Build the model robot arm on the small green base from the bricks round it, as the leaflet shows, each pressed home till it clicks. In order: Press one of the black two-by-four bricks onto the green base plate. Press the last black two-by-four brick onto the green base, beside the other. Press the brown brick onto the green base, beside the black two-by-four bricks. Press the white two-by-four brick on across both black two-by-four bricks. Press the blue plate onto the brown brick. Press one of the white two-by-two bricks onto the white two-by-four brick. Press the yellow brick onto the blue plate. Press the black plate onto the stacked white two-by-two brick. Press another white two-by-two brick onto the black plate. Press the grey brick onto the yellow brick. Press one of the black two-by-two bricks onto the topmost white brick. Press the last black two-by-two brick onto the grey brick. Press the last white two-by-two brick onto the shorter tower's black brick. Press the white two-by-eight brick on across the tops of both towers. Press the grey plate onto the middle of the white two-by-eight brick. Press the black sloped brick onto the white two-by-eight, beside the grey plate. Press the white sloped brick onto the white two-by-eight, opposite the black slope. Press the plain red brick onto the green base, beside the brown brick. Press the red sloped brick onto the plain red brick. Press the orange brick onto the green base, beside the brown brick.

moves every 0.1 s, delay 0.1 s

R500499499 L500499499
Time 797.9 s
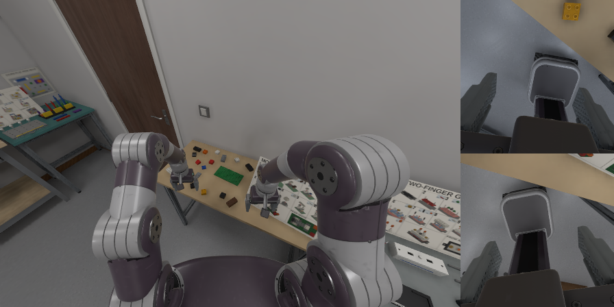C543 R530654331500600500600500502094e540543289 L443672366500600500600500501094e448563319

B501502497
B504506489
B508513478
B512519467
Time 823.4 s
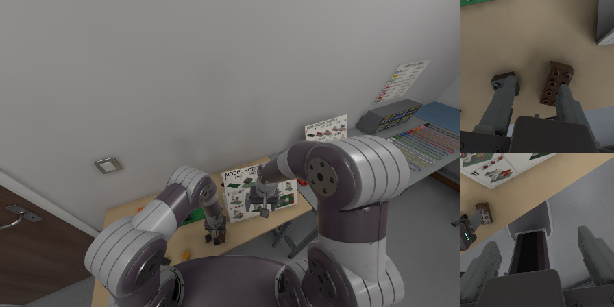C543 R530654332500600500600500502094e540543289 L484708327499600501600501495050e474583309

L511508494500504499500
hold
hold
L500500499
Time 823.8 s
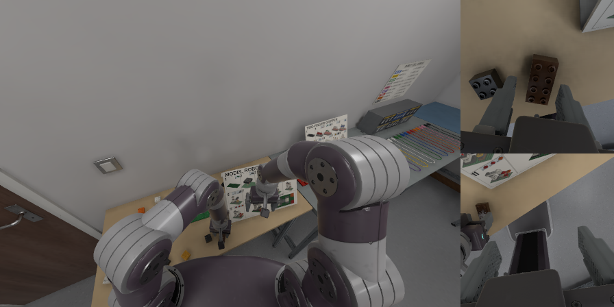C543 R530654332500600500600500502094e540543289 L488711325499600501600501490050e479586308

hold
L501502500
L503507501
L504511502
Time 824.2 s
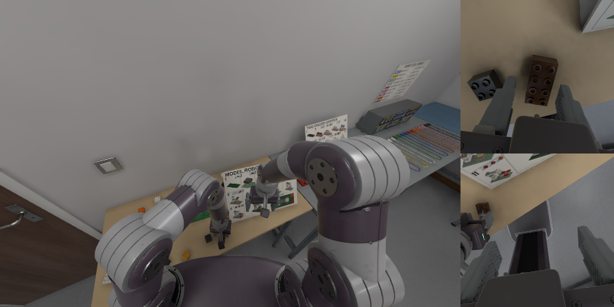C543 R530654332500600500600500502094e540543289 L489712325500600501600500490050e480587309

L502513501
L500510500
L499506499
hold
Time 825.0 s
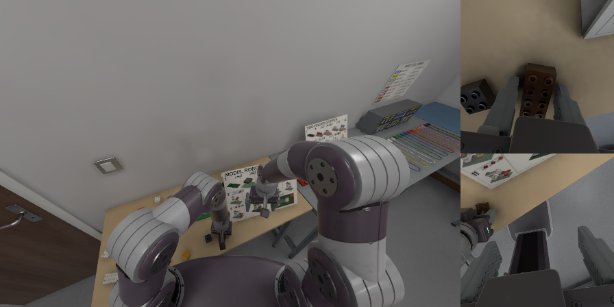C543 R530654332500600500600500502094e540543289 L489717326500600500600500490030e481591311

hold
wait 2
L499491500
L496483502
L487481510500498500500
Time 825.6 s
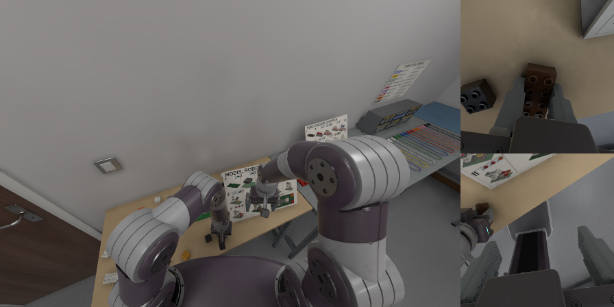C543 R530654332500600500600500502094e540543289 L489715326501600501600499490031e479588310

L477483519500495501500
L469486527500492501500
L464490532500490501500
L461493535500489501500
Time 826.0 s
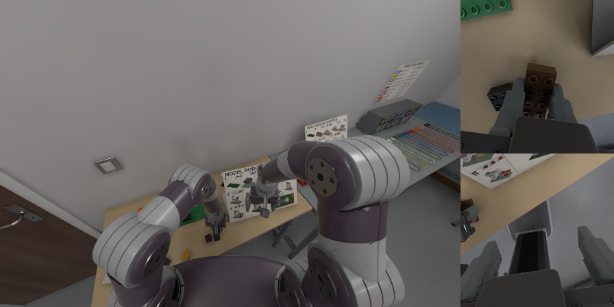C543 R530654332500600500600500502094e540543289 L479708335501600500600499498031e469584315

L460495535500488501500
L461498534501489501500
L463501533501489501500
L468504529501488501500
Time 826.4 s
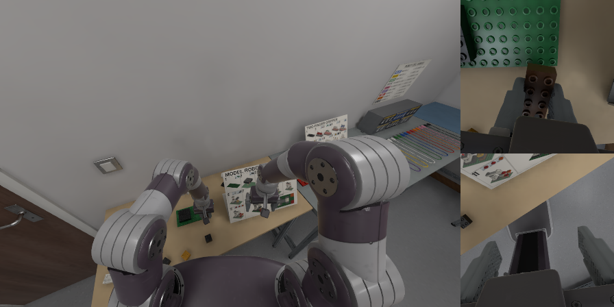C543 R530654332500600500600500502094e540543289 L463707349501600500599499515031e458586321

L474507522501489501500
L484510513500491501500
L493511505500493500500
L499509500
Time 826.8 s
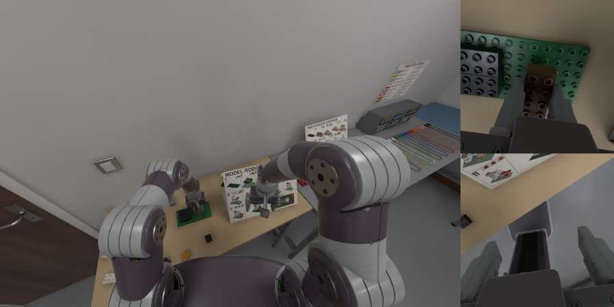C543 R530654331500600500600500502094e541543289 L454710357500600500596500529031e453591324

L500505499
L500502499
hold
hold
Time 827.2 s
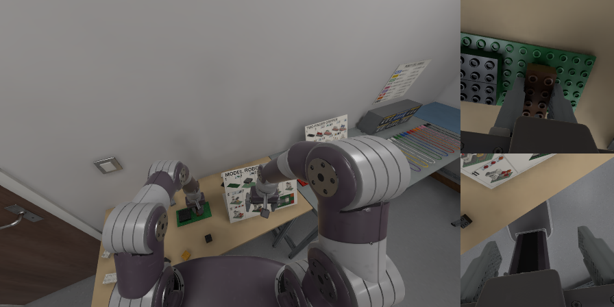C543 R530654331500600500600500502094e540543289 L453713358500600500595500531031e453593325

hold
L500502500500499501500
L500505500
L500505501
L500504501501500500500
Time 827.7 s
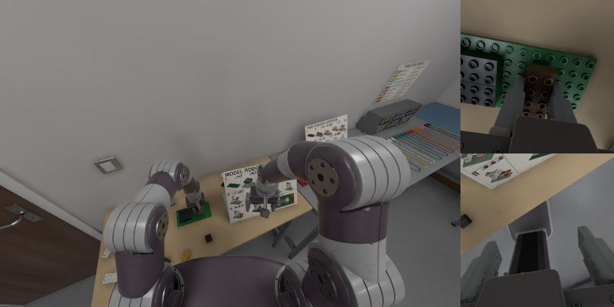C543 R530654331500600500600500502094e540543289 L453714358499600500595501531031e453594326

L500502499
L500502497
L501501497
L502501498
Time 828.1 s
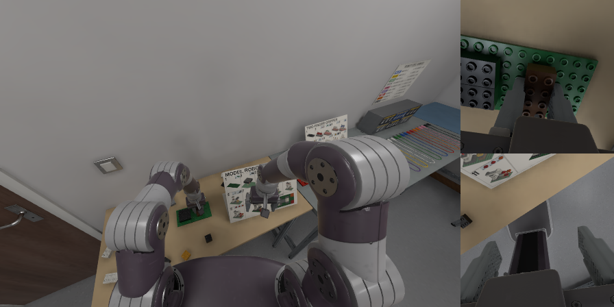C543 R530654332500600500600500502094e540543289 L453714358500600501595500532031e453594326

L501501499
L499501500
L499507500
L499514499
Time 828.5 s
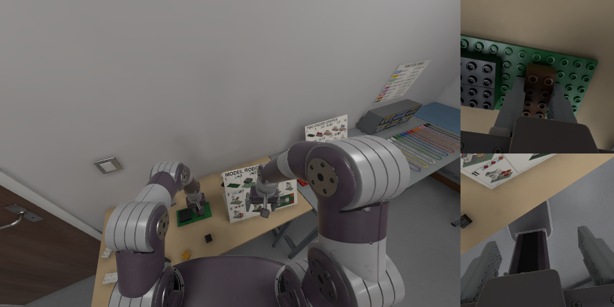C543 R530654332500600500600500502094e540543289 L453714358500600500595500531031e453595326

L499515499
hold
L499504499499500500490
L499499498
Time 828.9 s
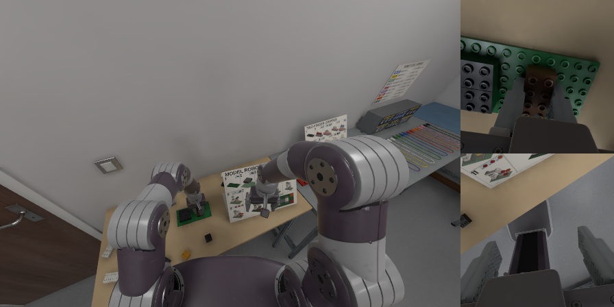C543 R530654332500600500600500502094e540543290 L453716359499600501595500532031e453596327

L499498498
hold
hold
hold
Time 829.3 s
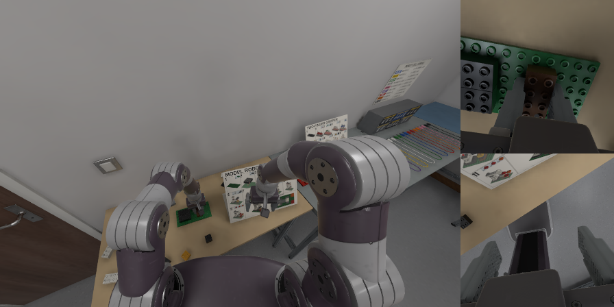C543 R530654331500600500600500502094e541543289 L453716358499600500595500532031e453595326

hold
hold
L500499500500500500519
hold
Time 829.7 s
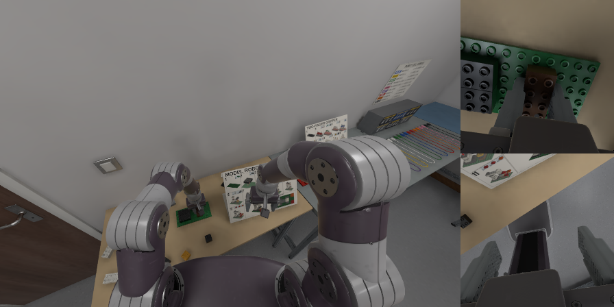C543 R530654331500600500600500502094e540543289 L453716358499600500595500532036e453595326

hold
hold
L500497499
L500488499
L499478498
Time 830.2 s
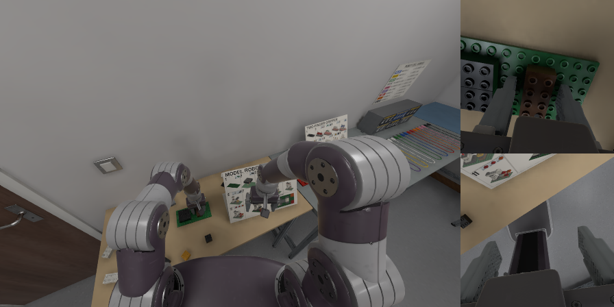C543 R530654331500600500600500502094e540543289 L453715358499600500595501532050e453595326

L490472494500501500500
L479472488500503500500
L465476482500504500500
L455482477500505500500
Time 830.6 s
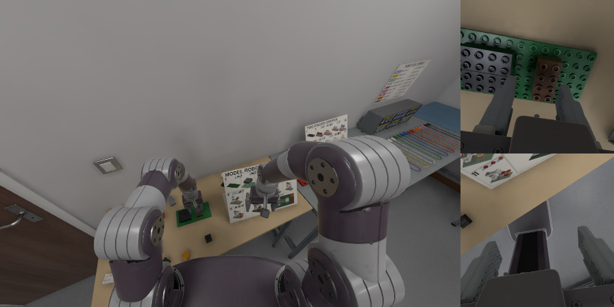C543 R530654331500600500600500502094e540543289 L447704355500600501596500529050e448583320

L450488475500505500500e469487482
L449492475499505501500e469492483
L449495475499506501500e469495485
L448497474499506501500e468496486
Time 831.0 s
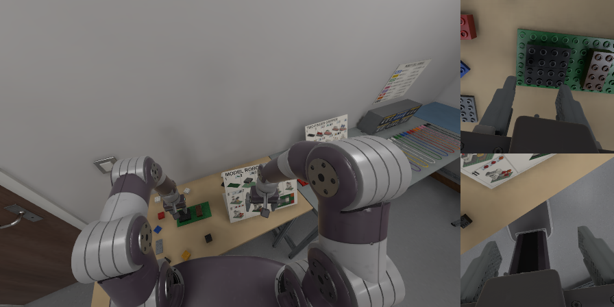C543 R530654332500600500600500502094e541543289 L427699345500600501598500522050e435579313

L448499474500505501500e468499485
L448500474500505501500e469501485
L449501474499505501500e469504485
L448502474499506501500e469506485
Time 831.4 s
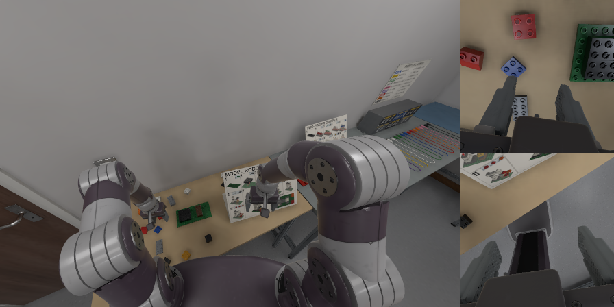C543 R530654332500600500600500502094e541543289 L405699334501600501599499514050e421579306

Re500500499 L448504474500506501500e470508484
L448504475500505502500
L448505475499505502500
L449507474499506501500
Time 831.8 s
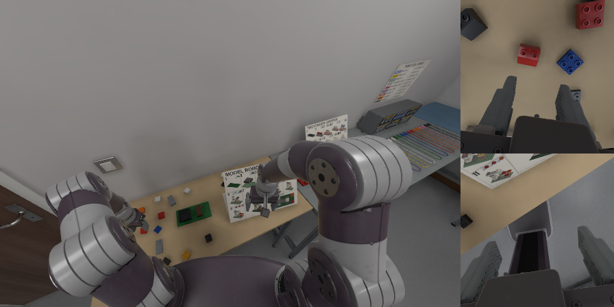C543 R530654332500600500600500502094e541543289 L384700324501600501600499506050e409583299

L449509475500506501500
L449510475500505501500
L453512477500505501500
L459514479500505502500
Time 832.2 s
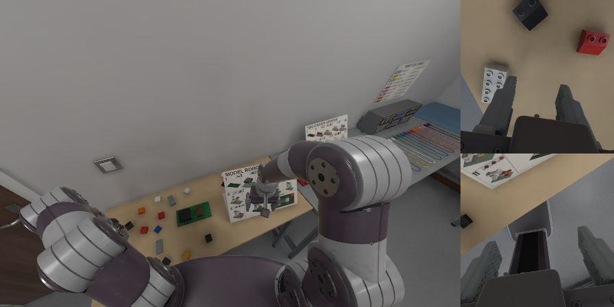C543 R530654332500600500600500502094e541543289 L363704313501600501600499498050e396591293

L471515485500504502500
L483513491500503501500
L493507496499502501500
L498502498
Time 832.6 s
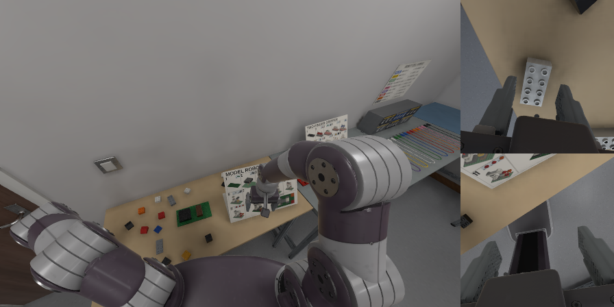C543 R530654332500600500600500502094e541543289 L353710308501600501600499493050e392597291

hold
hold
L502504499
L503509498
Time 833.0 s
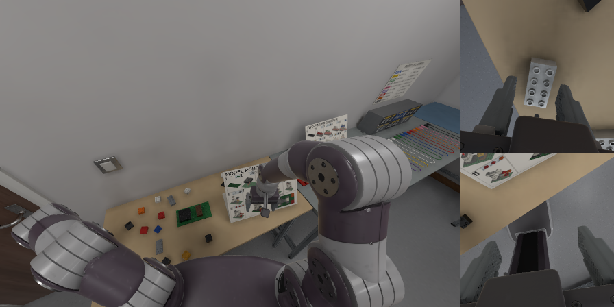C543 R530654332500600500600500502094e541543289 L352711308500600500600500492050e391598291

L503512498
L502511499
L502507499
L501503499
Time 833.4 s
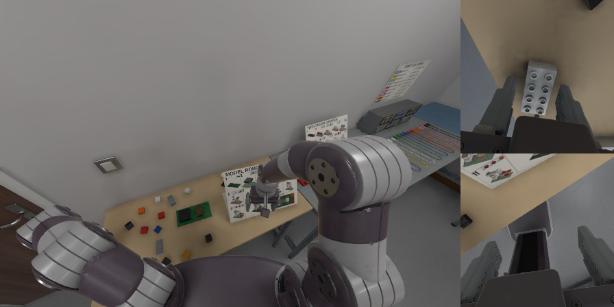C543 R530654332500600500600500502094e541543289 L353716308500600500600500492050e390602291

hold
hold
L501499500501500500473
hold
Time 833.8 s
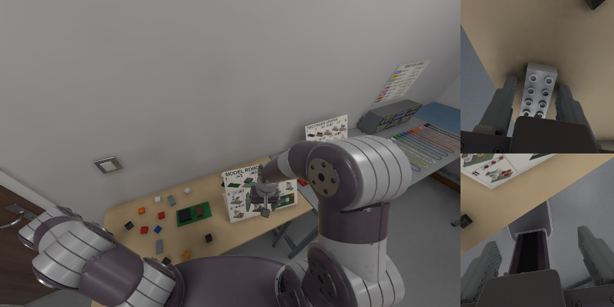C543 R530654332500600500600500502094e541543289 L353717307500600500600500492050e390602291

hold
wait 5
L501498499
hold
hold
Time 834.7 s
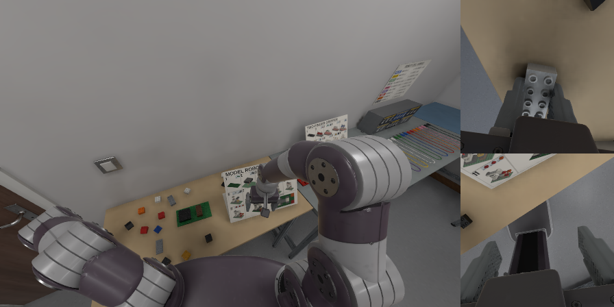C543 R530654332500600500600500502094e541543289 L353716308500600501600500492031e390602291

hold
L503490500
L506480502
L516474508500499500500
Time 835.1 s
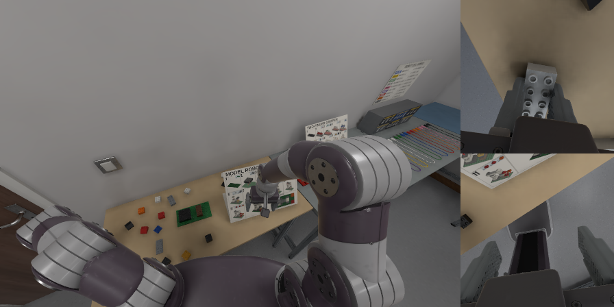C543 R530654332500600500600500502094e541543289 L354713308500600501600500492031e392598291

L528475513500498500500
L539478518499496500500
L544482521500495499500
L547486523500494499500
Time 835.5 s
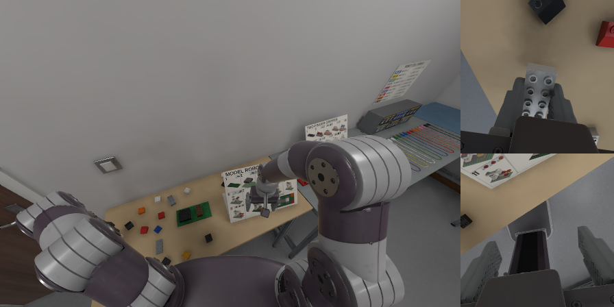C543 R530654332500600500600500502094e541543289 L365704314499600500600501496031e398590294

L547489523500494499500
L547491523500494499500
L547492523501494499500
L548494523501494499500
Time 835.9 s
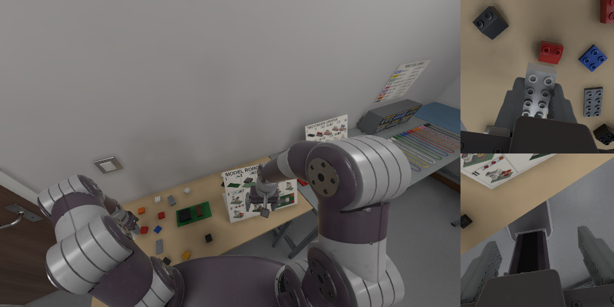C543 R530654332500600500600500502094e541543289 L386700326499600500600501506031e412581302

L548495523500494499500
L549496524500493499500
L548497523500494498500
L548499523501494498500
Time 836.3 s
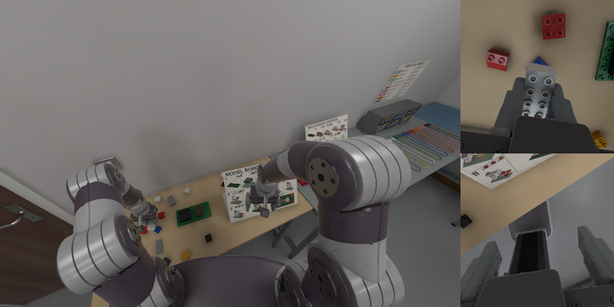C543 R530654332500600500600500502094e541543289 L406699336499600500599501515031e424579309

Re500499500 L548500524501494499500e530503512
L548502523501494499500
L547505523500494499500
L541509520501494499500
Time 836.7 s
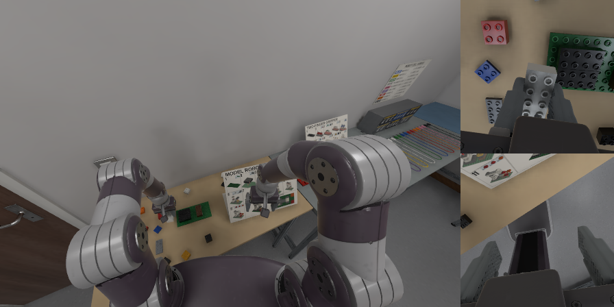C543 R530654332500600500600500502094e541542289 L425700346499600500597501524031e436580315

L532512516501494499500
L520514510501495499500
L509513504501496499500
L502510501
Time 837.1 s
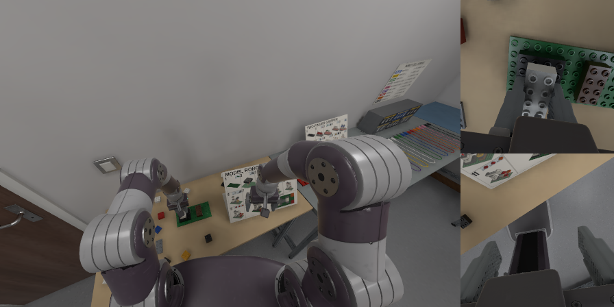C543 R530654331500600500600500502094e540542289 L434705351500600500595500530031e441585319

L500506500500499500500
hold
hold
hold
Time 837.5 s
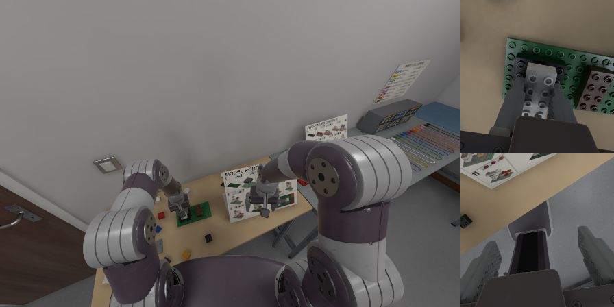C543 R530654331500600500600500502094e541542289 L434707351500600500595500531031e441587320

L501502499501500500500
L501505499
L500506500
L500504500
L500502499
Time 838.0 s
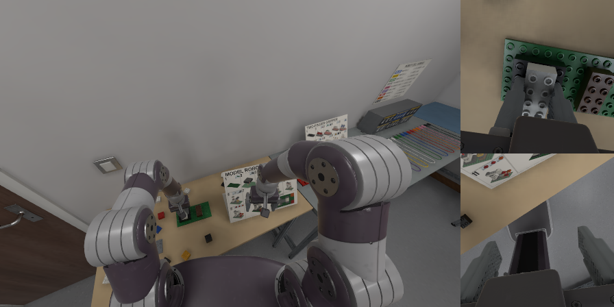C543 R530654332500600500600500502094e541542289 L434709351500600501595500531031e441589321

L500502497
L501501497
L502501498
L501500499
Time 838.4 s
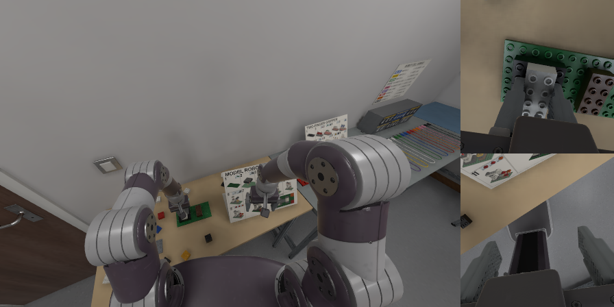C543 R530654332500600500600500502094e540542289 L434709351500600501595500531031e441588321

L500501500
L500507500
L500514499
L500515499
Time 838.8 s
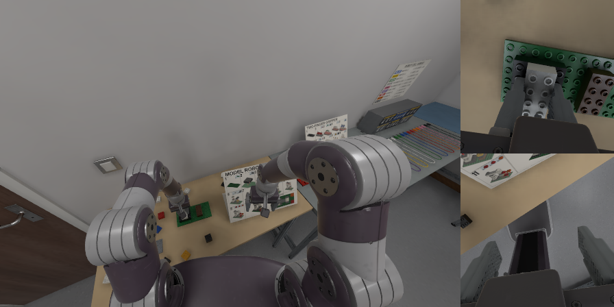C543 R530654332500600500600500502094e540543290 L434709352500600501595500531031e440589322

L500513498
L500508498
L500503498500500500500
L500502498
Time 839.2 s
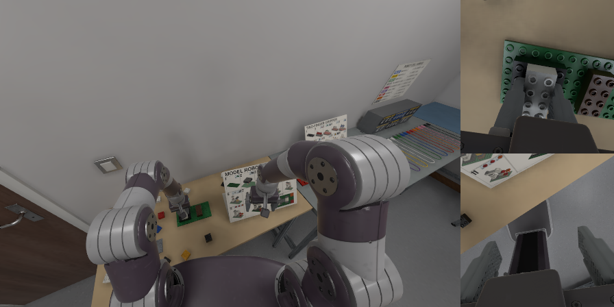C543 R530654332500600500600500502094e540543290 L434710352499600502595500531031e440589322

hold
hold
hold
L500499498
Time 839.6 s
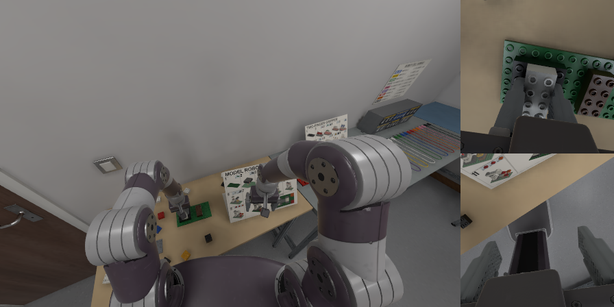C543 R530654332500600500600500502094e540542289 L434710352499600502595500531031e441589321

L500496498
L500493499
L500494499
L501496499
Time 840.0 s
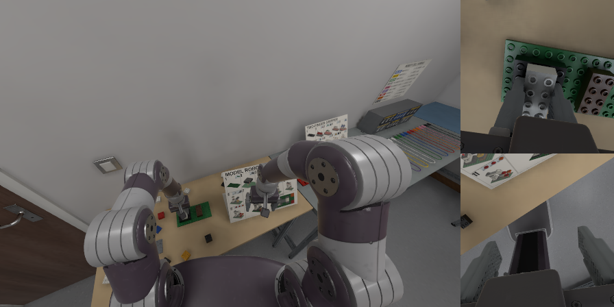C543 R530654331500600500600500502094e541542289 L434708351500600502595500531031e441587320

hold
L500499499
hold
hold
hold
